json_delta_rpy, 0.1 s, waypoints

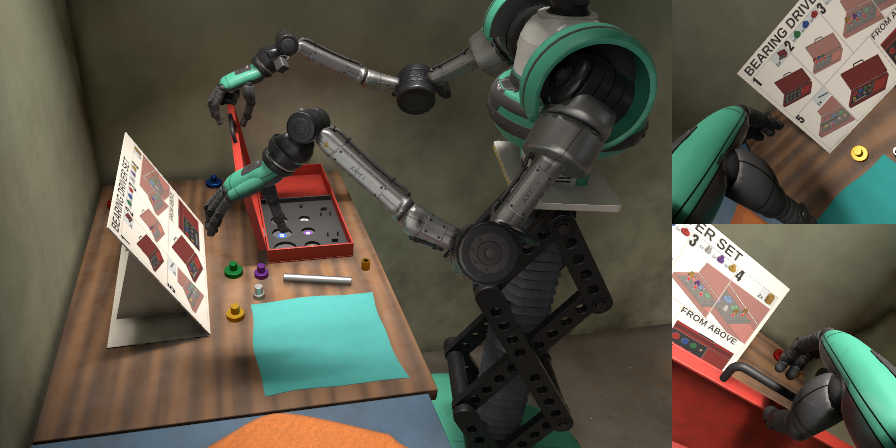R 669 -213 271, 16 4 -99, 96 24 17, 39, tips 15 20 124, 24 74 125, 6 74 125, -10 40 66, -22 39 60. L 545 244 260, 0 0 -100, -100 0 0, 96, tips 15 12 123, 21 -106 124, 4 -106 125, -13 -107 122, -28 -104 102. Base. Camera 359 1146 810, 3 -86 -51, -100 -6 3

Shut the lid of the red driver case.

{"right": {"position": {"x": -1.4, "y": -0.4, "z": -9.7}, "rotation": {"roll": -0.2, "pitch": -0.4, "yaw": 0.5}, "grip": 0.27, "thumb": {"thumb_x": 0.1, "thumb_y": 7.2, "thumb_z": 0.0}, "index": {"index_x": 0.0, "index_y": -6.7, "index_z": 0.0}, "middle": {"middle_x": 0.0, "middle_y": -6.6, "middle_z": 0.0}, "ring": {"ring_x": 0.0, "ring_y": 0.0, "ring_z": -0.1}, "little": {"little_x": 0.2, "little_y": 0.0, "little_z": 0.0}}, "left": {"position": {"x": 0.0, "y": 0.2, "z": -0.1}}, "base": {"forward": 0.2, "left": 0.6, "turn_left": 0.0}}
